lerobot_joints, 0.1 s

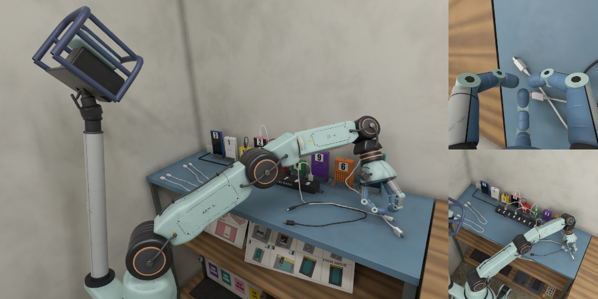R joints 36 48 30 -26 93 -89, 466 -476 49, -34 -44 -83, 50 67 -56, 15, tips 0 -16 132, 14 7 133, -13 8 133. Torso joints 69. Base. Camera -294 -567 527, 69 64 -34, 65 -75 -11
{"j1.pos": 35.5, "j2.pos": 47.6, "j3.pos": 29.9, "j4.pos": -26.0, "j5.pos": 93.4, "j6.pos": -89.1, "grip.pos": 10, "thumb_x.pos": 0.0, "thumb_y.pos": -15.5, "thumb_z.pos": 132.2, "index_x.pos": 13.5, "index_y.pos": 7.4, "index_z.pos": 132.7, "middle_x.pos": -13.4, "middle_y.pos": 7.5, "middle_z.pos": 132.6, "t1.pos": 69.3, "forward.pos": 0.0, "left.pos": 0.0, "turn_left.pos": 0.0}

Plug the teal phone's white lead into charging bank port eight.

{"j1.pos": 36.0, "j2.pos": 44.2, "j3.pos": 36.7, "j4.pos": -25.1, "j5.pos": 88.7, "j6.pos": -91.2, "grip.pos": 11, "thumb_x.pos": 0.0, "thumb_y.pos": -15.6, "thumb_z.pos": 132.2, "index_x.pos": 13.3, "index_y.pos": 7.4, "index_z.pos": 132.7, "middle_x.pos": -13.6, "middle_y.pos": 7.6, "middle_z.pos": 132.6, "t1.pos": 69.3, "forward.pos": 0.0, "left.pos": 0.0, "turn_left.pos": 0.0}
